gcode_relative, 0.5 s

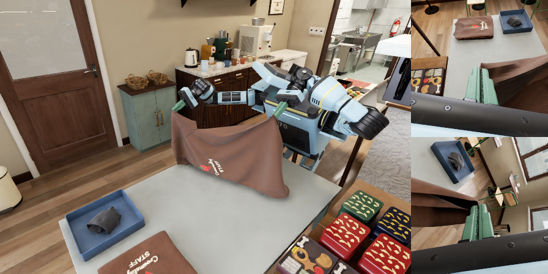R 696 -339 1164, 91 1 -41, 40 -26 88, 2. L 494 126 1241, 81 0 -58, -19 -95 -26, 2. Base. Camera 1288 586 1649, -56 -65 -51, -76 65 0

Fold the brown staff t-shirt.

T1 G91 G1 X59.3 Y7.6 Z-52.2 A0.0 B0.0 C0.0 S0.0
T2 G91 G1 X55.6 Y10.2 Z-49.8 A-3.2 B0.0 C2.4 S1.2
